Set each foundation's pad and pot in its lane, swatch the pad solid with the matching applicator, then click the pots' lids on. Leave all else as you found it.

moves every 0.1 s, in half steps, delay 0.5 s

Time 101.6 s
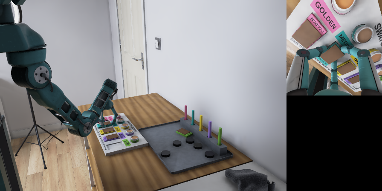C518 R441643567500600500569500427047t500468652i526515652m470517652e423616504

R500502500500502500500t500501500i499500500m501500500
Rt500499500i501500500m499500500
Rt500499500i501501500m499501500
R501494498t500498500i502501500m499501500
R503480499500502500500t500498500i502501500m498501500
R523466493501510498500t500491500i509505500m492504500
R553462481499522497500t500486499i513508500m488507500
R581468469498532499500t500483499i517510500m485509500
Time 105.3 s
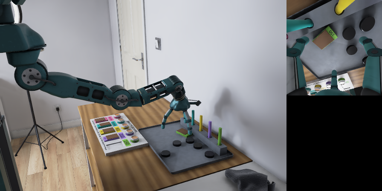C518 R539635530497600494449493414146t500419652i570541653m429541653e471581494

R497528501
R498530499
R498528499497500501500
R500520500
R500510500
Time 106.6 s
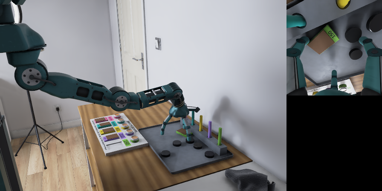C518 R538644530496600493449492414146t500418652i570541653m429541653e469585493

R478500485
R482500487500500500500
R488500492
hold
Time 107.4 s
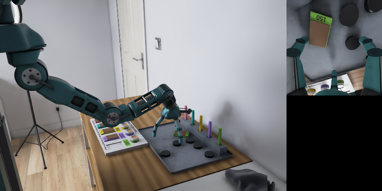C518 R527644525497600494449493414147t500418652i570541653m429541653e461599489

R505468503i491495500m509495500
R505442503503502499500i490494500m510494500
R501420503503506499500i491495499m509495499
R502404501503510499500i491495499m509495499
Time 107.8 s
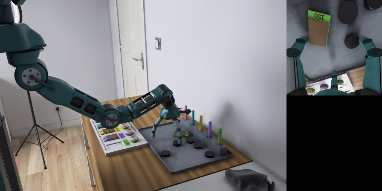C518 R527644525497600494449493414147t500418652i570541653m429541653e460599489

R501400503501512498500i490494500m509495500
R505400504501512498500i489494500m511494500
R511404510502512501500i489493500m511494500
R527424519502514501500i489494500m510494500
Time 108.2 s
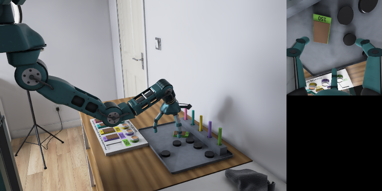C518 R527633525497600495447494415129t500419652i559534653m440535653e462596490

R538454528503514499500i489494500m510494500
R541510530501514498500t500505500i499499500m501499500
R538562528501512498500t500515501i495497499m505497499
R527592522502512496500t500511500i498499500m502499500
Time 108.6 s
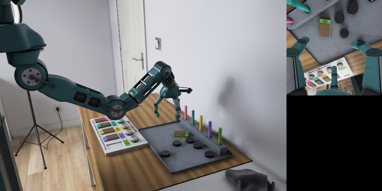C518 R529612526498600496440496420111t500419652i547527652m452528652e467588493

R518600513502512496500t500511500i496498500m504498500
R509596504502512496500t500511500m504498501
R505582503503512497500t500515500
R502564501t500516499m502499500
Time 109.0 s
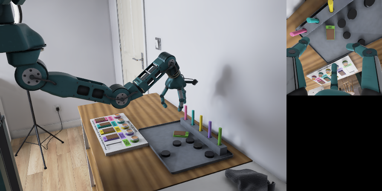C518 R537612532498600498432496427096t500425653i540523652m459524652e471580496

R500548500501504498500t500513500
R500528500t500512500
R500514500501502498500t500503500i494497499m506497499
R500504500t500507498i488493497m512493497
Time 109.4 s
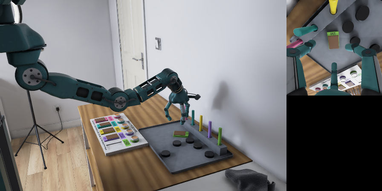C518 R539631534499600499426499433079t500441653i536521652m463521653e468585496

Rt500501500i500500501m501500500
Rt500503500m496503501
Ri507504502
R500500500
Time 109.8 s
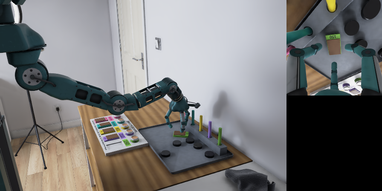C518 R539638534500600500424500435067t500456653i535520652m465520652e467587495

R500506500
R498514499
R498526499500498500500
R500532500
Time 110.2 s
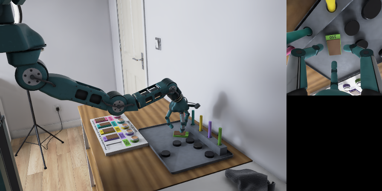C518 R539638534500600500424500435064t500458652i534520653m466520652e466587495

R500528500
R500522500
R500514500
R500506500
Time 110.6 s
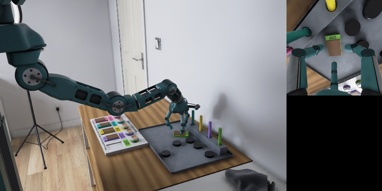C518 R539641534500600500424500434066t500459652i536521653m465520653e466588495

R500502500
hold
hold
hold
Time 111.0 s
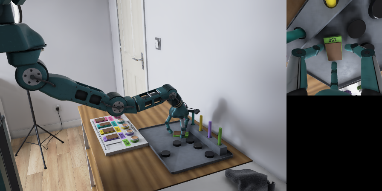C518 R539646534500600500425500434066t500459652i536521653m465520653e466588495

Rt500504500i495497500m504497500
hold
Rt500504500m504497500
Rt500504500i495497500m504497500
Rt500504500i495497500m504497500
Rt500499500i495497500m504497500
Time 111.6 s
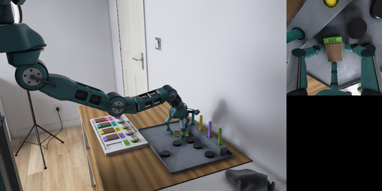C518 R539646534500600500425500434066t500459652i536521653m465520653e466588495

Rt500502500i496498499m504498499
Rt500508498i490494496m510494496
Rt500514496i484491493m516491494
Rt500514496i484490493m516490494
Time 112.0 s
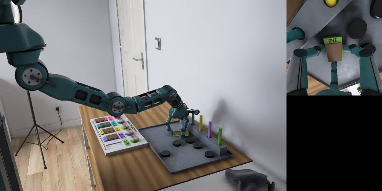C518 R539646534500600500425500434054t500464652i530517653m469518653e466588495

R500492500500498500500
R498478499m515491494
R485462495500494500500m515491494
R458450487500486500500
R430450479500482500500
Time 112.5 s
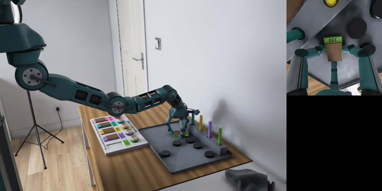C518 R539647534500600500425500434050t500465652i528516652m472516652e466588495

R411464474499480502500
R401482472499480502500
R399494471499480502500
R399498471499480502500
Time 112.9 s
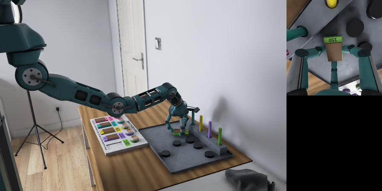C518 R538642534500600500426500433049t500466652i528516652m472516652e465590495

R399500471499480502500
R399502471499480502500
R397502470498480504500
R396502472498480504500
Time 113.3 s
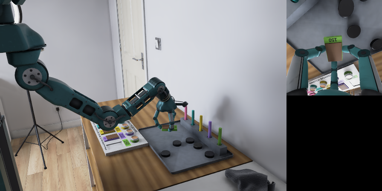C518 R521634529501600500436501423049t500466652i528516652m472516652e455604490

R398502473499480502500
R401504472499480502500
R401504472499480502500
R404508473499482502500
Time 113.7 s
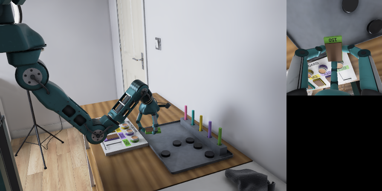C518 R500634523501600500448501415049t500466652i528516652m472516652e442616485

R412512475499482502500
R428518480499486502500
R451522486501490503500
R473522492501494503500
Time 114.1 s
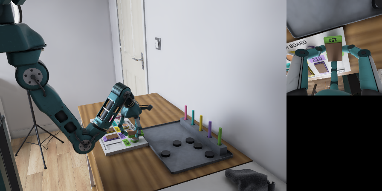C518 R479635516501600500461500408049t500466652i528516652m472516652e429623479

R488514497
R497506501499500502500
R500502500
hold
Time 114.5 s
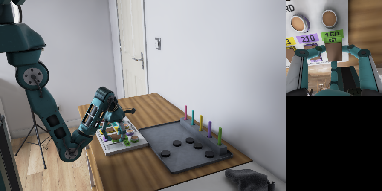C518 R461637511501600500472500404049t500466652i528516652m472516652e416628473

R500500500i485490494m514490494
Ri485490494m514490494
Ri485490494m514490494
Ri485490494m514490494
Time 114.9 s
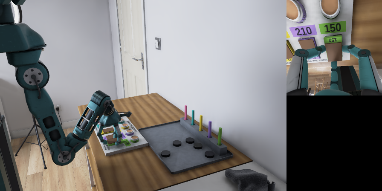C518 R457640510500600500475500403049t500466652i528516652m472516652e411629471

R501502498i485490494m514490494
R499504497500498500500i485490494m514490494
R497506497i485490494m514490494
R497510497500498500500i485490494m514490495
R499514497501498498500i485490494m514490495
R499512497i485490494m514490494
R501508498i485490494m514490494
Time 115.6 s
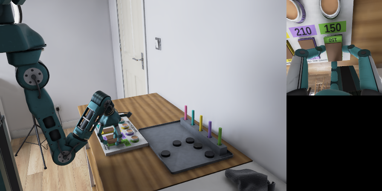C518 R457640510500600500475500403049t500466652i528516652m472516652e411629471

R500504500i486490494m514490494
Ri486490494m514490495
Ri486489494m514490495
Ri486489494m514490495
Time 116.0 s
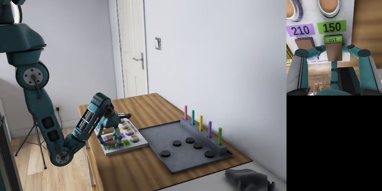C518 R457643509500600500476500403049t500466652i528516652m472516652e408629469

Ri486489494m514490495
R500502500i486489494m514490495
Rt500506498i493494497m507495497
Rt500501500i499500500m501500500
Rt500499500i501500500m499500500
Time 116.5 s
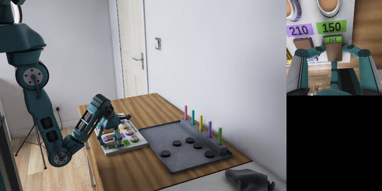C518 R457643509500600500476500403049t500466652i528516652m472516652e408629469

R500502500500502500500t500499500i501501500m499501500
R500496500t500498500i502501500m498501500
R502480501t500498500i502501500m497501500
R521462503503504499500t500494500i507504500m494503500
R549450507505510498500t500496500i506503500
R576448511505516498500t500498500
R592452512505518498500
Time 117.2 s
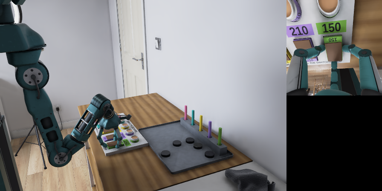C518 R457643509501600500476500403053t500463652i529517652m471517652e408629469

R600458513507520499500
R601462516507520499500
R601464516506520496500
R602464514505520494500
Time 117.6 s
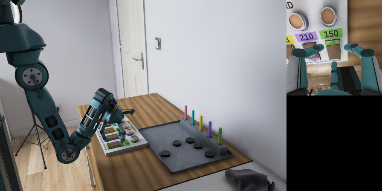C518 R463635510502600502471503404065t500459652i535520652m465520652e416628472

R602466514505520494500
R601466516506518496500
R601466516506518496500
R602464514505520494500
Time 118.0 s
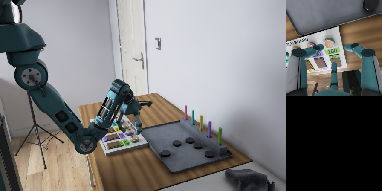C518 R484626514502600507458507410066t500459652i536521652m465520652e434621478

R602466514505520494500
R601466516505520494500
R601466516505520494500
R601466516506520492500
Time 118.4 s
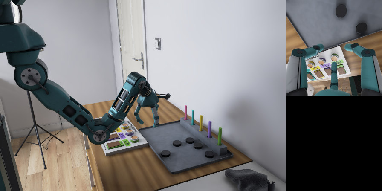C518 R509618517506599510444512418066t500459652i536521652m465520652e451610482

R601466516506520492500
R601466516505518494500
R597468514503518493500
R588470514503518493500
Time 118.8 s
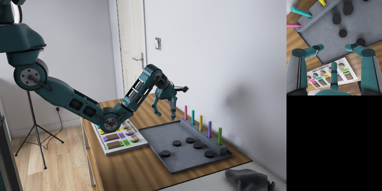C518 R530611520511599512433517427066t500459652i536521652m465520652e463598485

R573476514503514493500
R555480510503510495500
R537488506502508496500
R521494503502504496500
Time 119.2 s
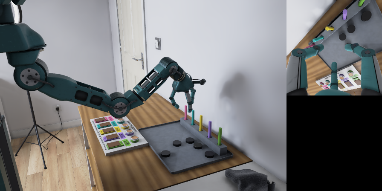C518 R552604524516598514425521438066t500459652i536521652m465520652e473582487

hold
R502500501
hold
hold
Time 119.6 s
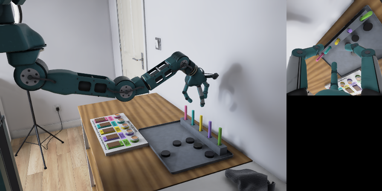C518 R563599525520597514421524444066t500459652i536521652m465520652e477570489

hold
R500506500
R500518500e500518500
R500536500e500536500
R500548500e500548500
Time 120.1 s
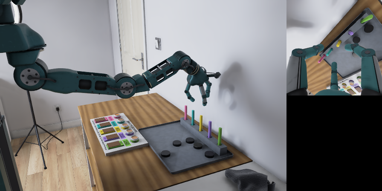C518 R565599526521597514420526445066t500459652i536521652m465520652e478567489

R502550501e500548500
R500548500e500548500
R500538500e500542500
R500522500e500526500
R500508500
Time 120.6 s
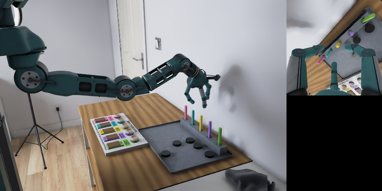C518 R565603526521597514420526445066t500459652i536521652m465520652e478570489

hold
hold
hold
R500504500t500503500i498499500m502499500
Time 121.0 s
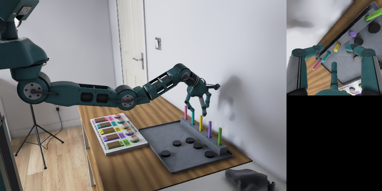C518 R565614526521597514420526445066t500459652i536521652m465520652e478582489

R500510500t500508500i493496500m507496500
R498518499t500512500i490494500m510494500
R497526501t500512500i490494500m510494500
R497530501t500505500i490494500m509495500
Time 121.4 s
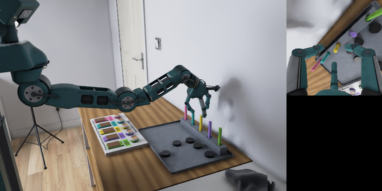C518 R565614526521597514420526445066t500459652i536521652m465520652e478582489

R499530502t500505500i496498500m503498500
R500530500500502500500i496498500m503498500
R500532500t500504499i497498499m503498499
R499532502t500501500i498499500m501499500
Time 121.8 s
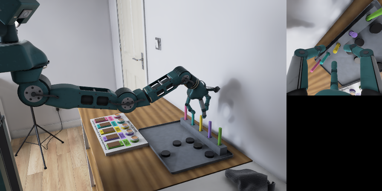C518 R565617526521597514420526445049t500468653i529517652m471516652e478584489

R499532502t500503499i496498499m503498499
R500530500t500508497i491495496m508495496
R500530500t500500501i501500501m500500501
R500528500t500497501i503502501
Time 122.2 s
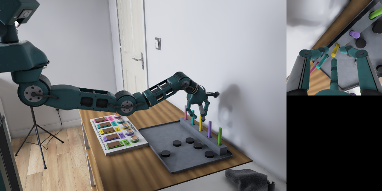C518 R565623526521597514420525446035t500475653i522513652m477513652e477587489

R498526499
R500518500
R500514500
R500508500
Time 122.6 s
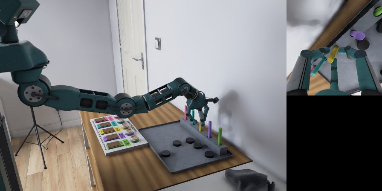C518 R565629526521597514420525446026t500478651i518510651m481511651e476588489

hold
R501502498
hold
R500500500
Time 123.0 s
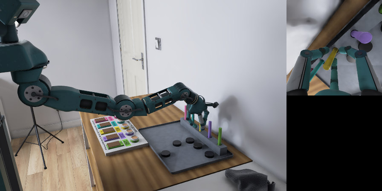C518 R565635526521597514420526446032t500475652i521512652m479512653e476590489

hold
hold
hold
Rt500505500i496498500m504497500
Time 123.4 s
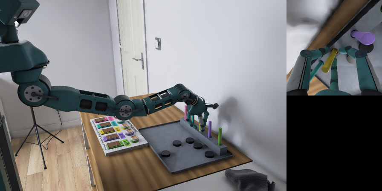C518 R565636526521597514420526446032t500475652i521512652m479512653e476590488

hold
Rt500505500i496498500m505497500
Rt500505500i496498500m505497500
Rt500505500i496498500m505497500
Rt500505500i496498500m505497500
Rt500505500i496498500m505497500
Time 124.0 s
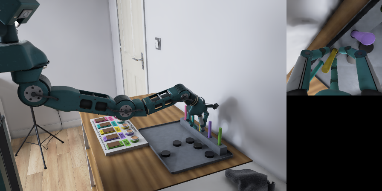C518 R565635526521597514420526446026t500479652i519511652m482511653e476590489

Rt500505500i496498500m505497500
Rt500499500i496498500m501500499
Rt500504498i496498498m506497497
Rt500512493i486492491m516491490
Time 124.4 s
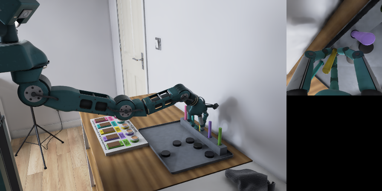C518 R565635526521597514420526446016t500484652i515509652m486508653e476590489

Rt500517491i482489487m521488486
R500492500i482490488m520488487
R500476500i483490489
R497452501503496499500
